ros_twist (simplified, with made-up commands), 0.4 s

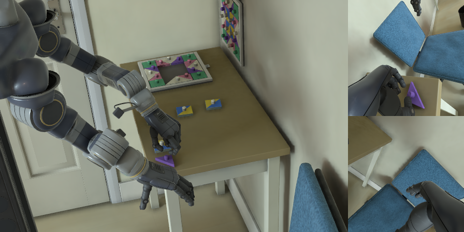R 342 -319 92, 0 0 -100, 100 0 0, 96, tips 15 -12 123, 21 106 124, 4 106 125, -13 107 122, -28 104 102. L 396 -41 31, 3 -3 -100, -65 76 -4, 12, tips 17 -28 107, 17 -66 108, 7 -43 74, -10 -40 66, -22 -39 59. Base. Camera 226 -1346 1001, 13 83 -54, 97 -21 -9

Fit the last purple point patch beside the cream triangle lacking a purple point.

right_twist: {linear: {x: 0.000, y: 0.000, z: 0.000}, angular: {x: 0.00, y: 0.00, z: 0.00}}
right_gripper: {position: 0.096}
right_thumb: {thumb_x: 0.000, thumb_y: 0.000, thumb_z: 0.000}
right_index: {index_x: 0.000, index_y: 0.000, index_z: 0.000}
right_middle: {middle_x: 0.000, middle_y: 0.000, middle_z: 0.000}
right_ring: {ring_x: 0.000, ring_y: 0.000, ring_z: 0.000}
right_little: {little_x: 0.000, little_y: 0.000, little_z: 0.000}
left_twist: {linear: {x: 0.001, y: -0.002, z: -0.024}, angular: {x: 0.00, y: 0.00, z: 0.00}}
left_gripper: {position: 0.011}
left_thumb: {thumb_x: 0.000, thumb_y: 0.000, thumb_z: 0.000}
left_index: {index_x: 0.000, index_y: 0.000, index_z: 0.000}
left_middle: {middle_x: 0.000, middle_y: 0.000, middle_z: 0.000}
left_ring: {ring_x: 0.000, ring_y: 0.000, ring_z: 0.000}
left_little: {little_x: 0.000, little_y: 0.000, little_z: 0.000}
cmd_vel: {linear: {x: 0.000, y: 0.000}, angular: {z: 0.000}}
